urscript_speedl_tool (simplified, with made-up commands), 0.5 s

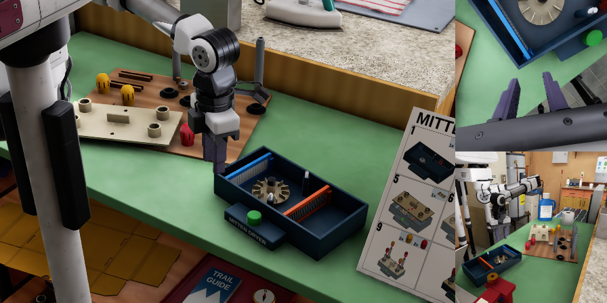R -12 671 959, 0 100 0, 43 0 -90, 35. Base. Camera 768, 1 56 83, 100 -2 0

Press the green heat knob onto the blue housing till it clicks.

speedl(in_tool([0.046, 0.190, 0.033, -0.01, 0.00, -0.29]), a=5)
rq_move(174)
set_base([0.000, 0.000, 0.000])
